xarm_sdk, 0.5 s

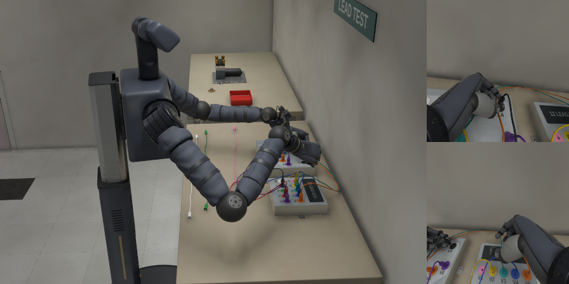R 597 -142 171, 23 59 -78, 93 -36 0, 11, tips 15 29 124, 15 65 125, 6 44 74, -10 40 66, -21 39 60. L 663 63 82, 4 -76 -65, -100 -9 4, 1, tips 14 -35 124, 16 -58 125, 6 -44 67, -10 -42 59, -21 -40 54. Base. Camera -33 -1651 1008, 16 89 -43, 98 -19 -2
right.set_servo_cartesian([597.1, -142.5, 171.1, -179.9, -38.9, 68.7])
right.set_gripper_position(94)
right.move_thumb(14.9, 28.7, 124.2)
right.move_index(15.4, 65.0, 125.1)
right.move_middle(6.5, 43.5, 74.0)
right.move_ring(-9.8, 39.9, 65.8)
right.move_little(-21.0, 39.3, 59.7)
left.set_servo_cartesian([662.9, 63.5, 82.2, 176.2, -49.0, -82.1])
left.set_gripper_position(12)
left.move_thumb(13.7, -34.7, 124.4)
left.move_index(15.8, -57.7, 125.3)
left.move_middle(6.5, -44.3, 67.2)
left.move_ring(-10.2, -41.7, 59.5)
left.move_little(-21.4, -40.3, 54.1)
base.move(0.0, 0.0, 0.0)

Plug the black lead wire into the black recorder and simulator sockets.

right.set_servo_cartesian([596.8, -142.9, 171.1, -179.9, -38.9, 68.7])
right.move_thumb(14.6, 28.9, 124.2)
right.move_index(14.6, 64.8, 125.1)
right.move_middle(6.4, 43.6, 74.2)
right.move_ring(-9.8, 39.8, 65.7)
right.move_little(-20.7, 39.3, 59.8)
left.set_servo_cartesian([660.9, 58.0, 77.2, 176.2, -49.0, -82.1])
left.set_gripper_position(0)
left.move_thumb(15.1, -40.9, 122.7)
left.move_index(16.3, -52.1, 123.5)
left.move_middle(6.5, -44.2, 67.2)
left.move_ring(-10.3, -41.7, 59.4)
left.move_little(-21.6, -40.2, 54.3)
